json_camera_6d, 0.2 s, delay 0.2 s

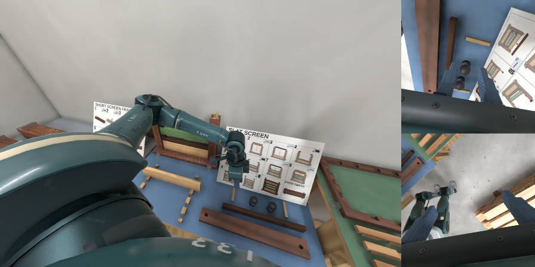R 543 169 -50, 0 79 61, 75 41 -53, 110. L 152 199 555, 19 81 55, 29 -58 76, 34. Base. Head 42 38. Camera 647, 0 -79 -61
{"right": {"position": [0.543, 0.169, -0.050], "rotation": [0.666, -0.458, 0.589, 0.746, 0.408, -0.526], "gripper": 0.110}, "left": {"position": [0.152, 0.199, 0.555], "rotation": [-0.940, -0.017, 0.341, 0.287, -0.581, 0.761], "gripper": 0.034}, "base": [0.000, 0.000, 0.000], "head": [0.728, 0.660]}

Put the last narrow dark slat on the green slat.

{"right": {"position": [0.543, 0.169, -0.050], "rotation": [0.666, -0.458, 0.589, 0.746, 0.408, -0.526], "gripper": 0.110}, "left": {"position": [0.219, 0.263, 0.537], "rotation": [-0.955, -0.112, 0.275, 0.287, -0.587, 0.757], "gripper": 0.034}, "base": [0.000, 0.000, 0.000], "head": [0.726, 0.660]}
